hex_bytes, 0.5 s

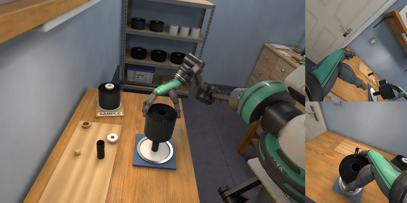R 90 437 566, 4 89 -45, -100 1 -7, 96, tips 16 -14 122, 21 112 121, 4 109 125, -13 105 121, -28 102 104. L 245 371 28, -48 11 87, 87 -10 49, 96, tips 15 12 123, 21 -106 124, 4 -106 125, -13 -107 122, -28 -104 102. Base. Camera 639, 7 56 83, 99 -12 0

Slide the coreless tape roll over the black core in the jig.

7907FC8D3800800800057800800800800800800800800800800800800800800800800800800800800800000800800800800800800800800800800800800800800800800800800
